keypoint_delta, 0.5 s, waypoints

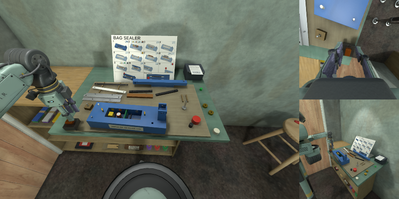R -342 410 304, 1 100 0, 21 -1 -98, 36. Base. Camera 520, 0 73 69, 100 0 0

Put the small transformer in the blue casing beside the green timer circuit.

R465524496508499501485499499 B500500500
